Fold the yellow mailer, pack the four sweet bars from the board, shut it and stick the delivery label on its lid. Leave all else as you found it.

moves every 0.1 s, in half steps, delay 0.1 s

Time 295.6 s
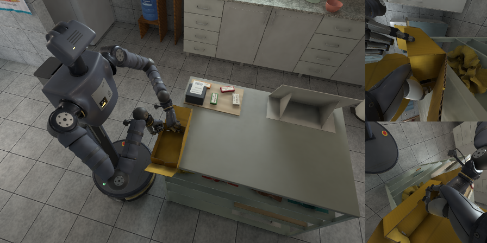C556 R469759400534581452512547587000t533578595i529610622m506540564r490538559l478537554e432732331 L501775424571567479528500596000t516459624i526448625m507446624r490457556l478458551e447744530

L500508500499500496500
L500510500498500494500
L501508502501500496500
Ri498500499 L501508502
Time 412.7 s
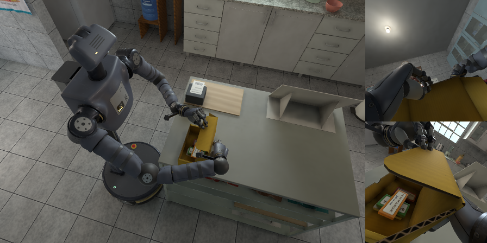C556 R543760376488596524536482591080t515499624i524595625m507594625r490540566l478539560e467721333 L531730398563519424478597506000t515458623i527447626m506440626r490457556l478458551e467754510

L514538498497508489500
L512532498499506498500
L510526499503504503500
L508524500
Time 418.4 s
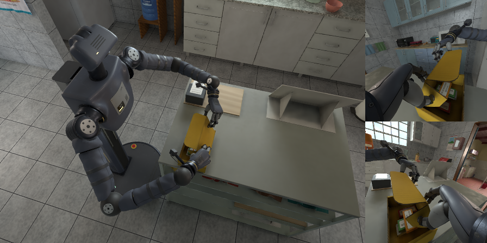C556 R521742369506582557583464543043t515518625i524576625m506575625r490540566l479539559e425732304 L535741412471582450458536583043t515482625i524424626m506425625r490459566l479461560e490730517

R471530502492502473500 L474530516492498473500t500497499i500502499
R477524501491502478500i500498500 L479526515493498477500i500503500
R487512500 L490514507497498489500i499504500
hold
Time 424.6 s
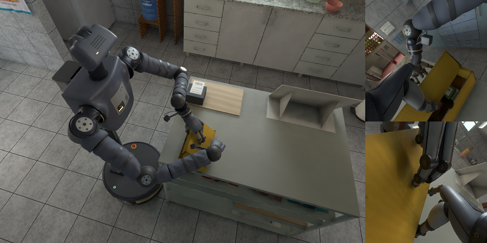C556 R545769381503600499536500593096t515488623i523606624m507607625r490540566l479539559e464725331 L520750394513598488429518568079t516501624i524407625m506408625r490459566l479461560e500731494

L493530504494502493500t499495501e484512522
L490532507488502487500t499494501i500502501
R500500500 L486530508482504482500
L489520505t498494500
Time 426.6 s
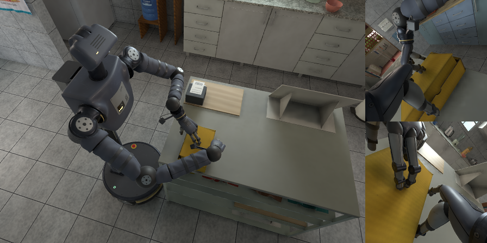C556 R545769381503600499536500593096t515488623i523606624m507607625r490540566l479539559e464725331 L512761398511599490428515568096t515513623i524391623m506388625r490460566l479461559e495736499

L494512502506502505500i500508503m500505501
L496512501506500505500m500506501
L496512501504500505500i500508502m500507501
L496510501i500507502m500507501
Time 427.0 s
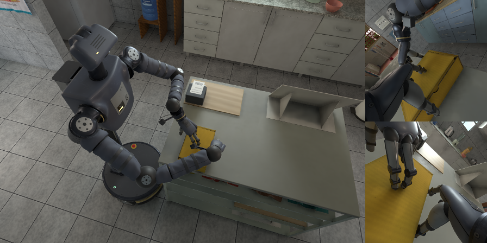C556 R545769380503600499536500593096t515488623i523606624m507607625r490540566l479539559e464725331 L512762398508599492428512569096t515512623i524397625m506390625r490460566l479461559e495736498

Li500506501m500507501
L499506502i499505501
Lm500506501
Li499504501m500505501
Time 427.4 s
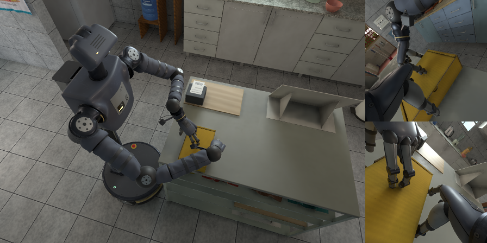C556 R545769380503600499536500593096t515488623i523606624m507607625r490540566l479539559e464725331 L512763398508599492428512569096t515513623i523402626m506393625r490460566l479461559e495736498

Li500504501
Lm500505502
hold
Li500503501
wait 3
Li500501500
hold
Li499500500m500504500
Li500501500
Li500501500
Li500499500
Li500501500
Li500501500
Li500499500
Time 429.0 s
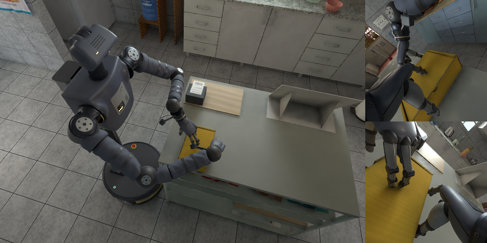C556 R545769381503600499536500593096t515488623i523606624m507607625r490540566l479539559e464725331 L511763398508599492428512569096t515513623i523403626m506394625r490460566l479461559e495736498

Li500500501
hold
Li500498499m500503501
Li500497499
Li500496498
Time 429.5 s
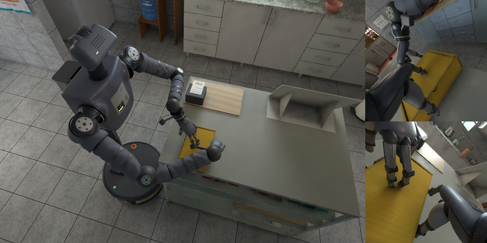C556 R545769381503600499536500593096t515488623i523606624m507607625r490540566l479539559e464725331 L511763398508599492428512569096t515513623i523403627m506395625r490460566l479461559e495736498

L501500502m500502501
L501478502502500501500i501496499
L500454500i501495499
L499442498m500499499e525472486
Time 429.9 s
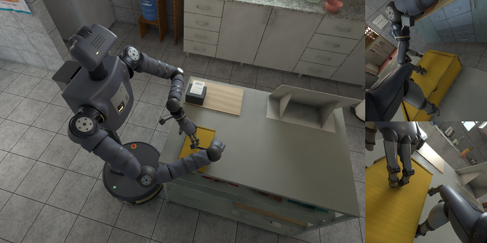C556 R545769381503600499536500593096t515488623i523606624m507607625r490540566l479539559e464725331 L511761399508599493428511569096t515513623i523399625m506396626r490460566l479461559e496736498

L499446498m500498499
L500468500i500499500
Lm500498500
Lm500499500
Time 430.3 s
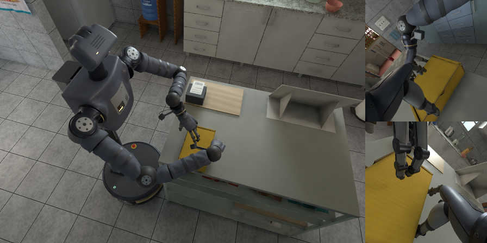C556 R545769380503600499536500593096t515488623i523606624m507607625r490540566l479539559e464725331 L511751399508599493428511569096t515513623i524394624m506395625r490460566l479461559e500731495

hold
hold
Li498500500m499508500
Li496500500m498530494
Li493500499m499553474
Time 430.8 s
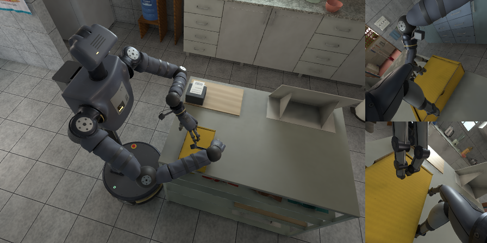C556 R545769380503600499536500593096t515488623i523606624m507607625r490540566l479539559e464725331 L511751399508599493428510569096t515513623i522394624m505406625r490460566l479461559e500731495

Li494500499m501551453
Li496499499m501529457
Li498497499m500509477
Lm501502493
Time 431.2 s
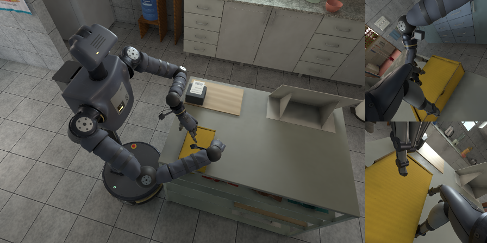C556 R545769381503600499536500593096t515488623i523606624m507607625r490540566l479539559e464725331 L511751399508599493428510569071t515513623i516397625m506456576r490460566l479461559e500731495

Lm500500498
hold
hold
R504490499t500510501i500495501m500495500 L513500530493488511500t500490502i500505502
R510480497t500517501i500488501m500488500 L529500560486476523500t500483502i500511502
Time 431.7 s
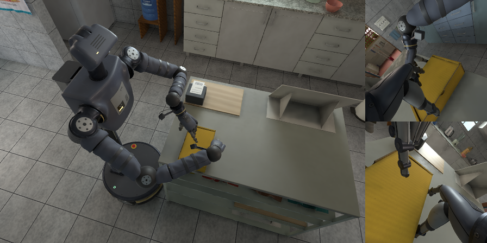C556 R545769380503600499536500593096t515488623i523605624m507606625r490540566l479539559e464724331 L512751399507599492428510568072t515512623i516395624m506456574r490460566l479461559e499731498

R512476498t500515501i500487501m500488500 L536498577483472528500t500484501i500511501
R510476499t500513500i500489500m500488500 L537498581483472528500t500489500i500512500
R509476495500502500500t500514500i500489500m500488500 L536498579483472528500t499490500i499510500
R507476494500506500500t500514500i500490500m500488500 L536498579483472528500t499486500i499512500
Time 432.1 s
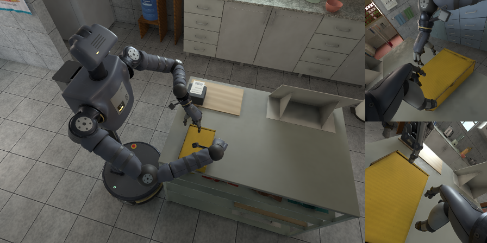C556 R547764380503600499536500593068t515507624i523590626m507591625r490540566l479539559e466721331 L519751416489597479414501550046t515494625i516410626m506456574r490460566l479461559e491729516

R500474492498512501500t500513500i500490500m500488500 L538498578484472530500t500487500i500511500
R491474490498518501500t500510500i500489500m500488500e489490472 L539496580486472529500t500490500i500510500e464462569
R486476488498522501500t500507500i500488500m500488500 L539496582486472529500t500501500i500504500
R485476486498524501500t500502500i500494500m500495500 L537496583486472529500t501494499i501509499m500500499r500500499
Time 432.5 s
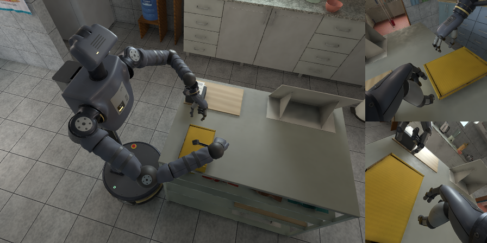C556 R547758378503600497546501589038t515523624i523576626m506576625r490540566l479539559e464719326 L527750433474590464406486532025t515480625i515423626m506456574r490460566l479461559e483721532

R484476488498524501500t500502500i500495500m500495500 L535498581486472529500t500499500i500504500m501500500r500501500
R482478489498524501500t500505499i500496499m500497499 L537500583486472529500t500499500i500503500
R480482487498524501500t500501500i500497500m500497500 L535500583486472529500t501488498i501512498m500500499r500500499l500500499
R478482488498526501500t501506499i500496499m500497499r500500499l500500499 L533498582486472529500t500498500i500502500m499500500r500499500l500500501
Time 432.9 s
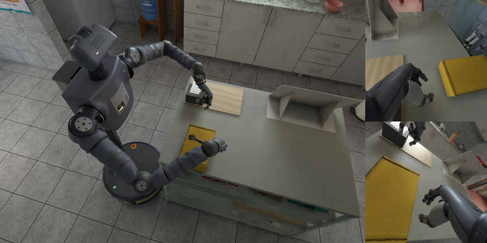C556 R543753375502600495562502579027t515527624i523568625m506569625r490540566l479539559e460719320 L535749450465577447407467514021t515478625i515428625m507456574r490460566l479461559e476713542

R476484489499526502500t500498500i501500500m500500501r500500501l500499500 L532500580486472531500t501491498i501509498m500500499r500499499l501500500
R475486487499524502500 L530500581486472531500t499505501i499495501m500500501r500500501l501500501
R474488489498524501500i500502500r500500501l500500501 L526502580486472529500
R472490490498526501500 L524504580486472529500
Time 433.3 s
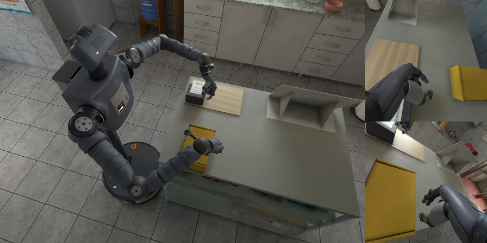C556 R537750372500600494576504565027t515526624i524567625m506569626r490540566l478539559e455719315 L541748468462562431415447499013t516473624i516433625m506456574r490460566l479461559e471708546

R470492490500524500500 L522506579486474531500
R470492490501524502500 L519506576486474531500
R471494488499526502500 L514508573486472529500
R470494490498524501500 L512510574486472529500
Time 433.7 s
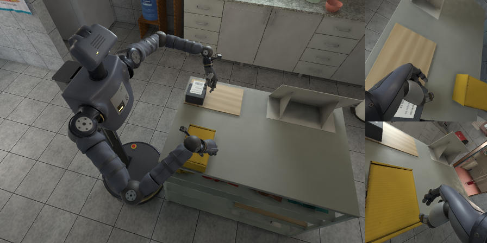C556 R531748370498600494587505549028t515525624i523568625m506569626r490540567l478539560e451720311 L546748484465544418431428490018t515477625i515430626m506456574r490460566l479461560e469706548

R469494493500524500500 L507512573486474531500
R471492492501524502500 L500516571486474531500
R472492490499526502500 L497518566486474531500
R472492492498526501500 L492520563486474531500
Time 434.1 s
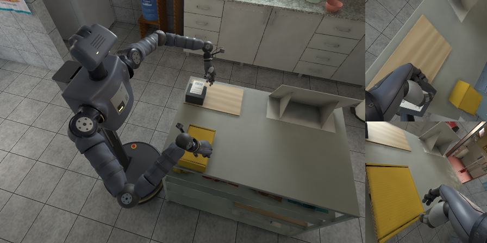C556 R524746368497600494595505532028t515525624i523568625m506569626r490540567l478539560e448720309 L547751500475528407453413487018t515477625i515430626m506456574r490460566l479461560e467705549

R472490492498524501500 L485524561484474532500
R474488491499524502500 L479526561484474530500
R476486490499524502500e500490494 L473530556484474530500
R476486490498524501500 L467532552486476531500
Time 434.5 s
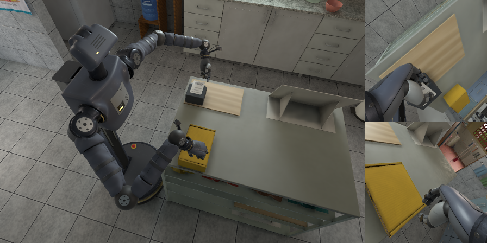C556 R518744366495600494599506513028t515525624i523568625m506569626r490540567l478539560e446719308 L544756513490511401477403491018t515477625i515430626m506456574r490460566l479461560e465706550

R476486490498524501500 L460534547486478531500
R479486492498524501500 L460532539485480527500e487492506
R488492495499514502500 L473520523490488516500
L492506507497496505500
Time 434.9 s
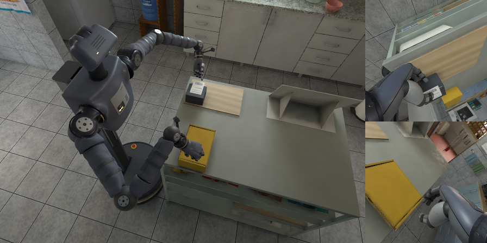C556 R514741364494600494600506497028t515525624i523568625m506569626r490540567l478539560e446719307 L538762522504501400498400499018t515477625i515430626m506456574r490460566l479461560e463705551

R500500500500500500500
hold
L500500500
hold
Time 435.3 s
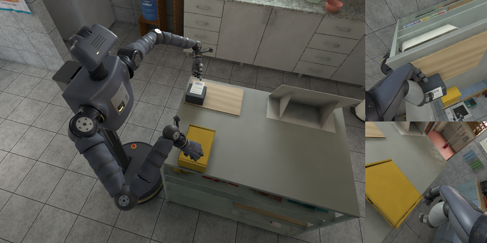C556 R514741364493600494600507495028t515525624i523568625m506569626r490540567l478539560e447719307 L537762523506500400500400500018t515477625i515430626m506456574r490460566l479461560e462705551

hold
hold
L495500483t500497500i500502500
L490500467t501488498i501510498m500500499r500500499l500500499
